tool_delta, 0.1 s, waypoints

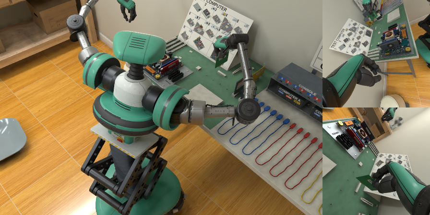R 302 943 1217, 22 94 26, -65 -6 76, 0, tips 15 41 124, 24 52 126, 7 53 125, -10 42 56, -22 42 51. L -200 940 1564, 0 100 1, -94 -1 34, 6, tips 15 -37 125, 23 -57 126, 6 -57 125, -10 -40 66, -21 -39 60. Base. Camera 1964, -1 74 67, 100 1 0

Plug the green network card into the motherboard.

R524608475500499498500t502514494i498493497m499493497r500500500l501499501 L500501501500500500501t500500500m500499501r500500500l500500500 B500500500
